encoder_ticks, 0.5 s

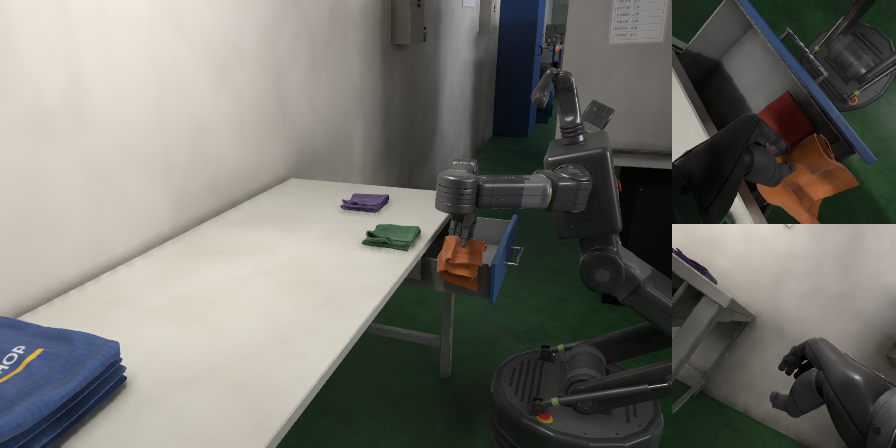R joints 49 111 -99 124 -85 -56 165, 367 -470 739, 71 2 -71, 71 0 71, 34, tips 15 22 124, 21 72 126, 4 72 125, -12 71 122, -27 74 109. L joints 112 44 -96 131 94 -84 -4, 354 161 782, 0 57 -82, 1 82 57, 6, tips 14 -31 125, 22 -51 126, 5 -51 127, -13 -48 122, -28 -49 109. Torso joints 128. Base. Camera 67 1734 1405, 39 -86 -33, -92 -40 -3
2601,3316,922,3461,1076,1405,3930,34,15,22,124,21,72,126,4,72,125,-12,71,122,-27,74,109,3326,2546,956,3535,3118,1093,2001,6,14,-31,125,22,-51,126,5,-51,127,-13,-48,122,-28,-49,109,128,0,0,2048

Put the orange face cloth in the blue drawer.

2601,3316,922,3462,1076,1405,3930,35,15,23,124,21,72,126,4,72,125,-12,71,121,-27,74,109,3274,2460,925,3507,3045,1118,2065,0,21,-77,101,18,-26,113,5,-36,118,-13,-48,121,-28,-50,109,128,0,0,2048
